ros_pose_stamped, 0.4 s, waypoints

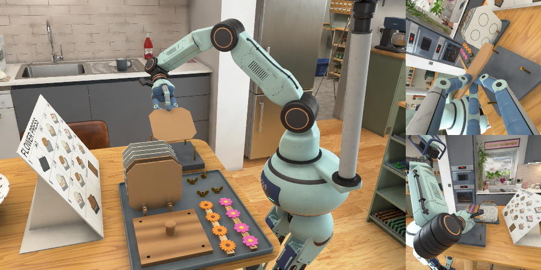R 425 -158 1122, 0 91 -41, 0 -41 -91, 1, tips 0 -11 146, 6 4 146, -6 4 146. Base. Camera 654 996 1545, -28 -87 -40, -96 29 2
pose: {position: {x: 0.4248, y: -0.1582, z: 1.1219}, orientation: {x: -0.838, y: 0.001, z: -0.002, w: 0.545}}
gripper: {position: 0.0008}
thumb: {thumb_x: 0.0000, thumb_y: -0.0112, thumb_z: 0.1463}
index: {index_x: 0.0057, index_y: 0.0040, index_z: 0.1464}
middle: {middle_x: -0.0058, middle_y: 0.0039, middle_z: 0.1461}
base: {forward: 0.0000, left: 0.0000, turn_left: 0.000}

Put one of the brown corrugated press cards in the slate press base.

pose: {position: {x: 0.4246, y: -0.1592, z: 1.0755}, orientation: {x: -0.839, y: -0.005, z: -0.011, w: 0.544}}
gripper: {position: 0.0001}
thumb: {thumb_x: 0.0000, thumb_y: -0.0017, thumb_z: 0.1418}
index: {index_x: -0.0053, index_y: -0.0030, index_z: 0.1394}
middle: {middle_x: 0.0036, middle_y: -0.0021, middle_z: 0.1395}
base: {forward: -0.0002, left: 0.0000, turn_left: 0.000}
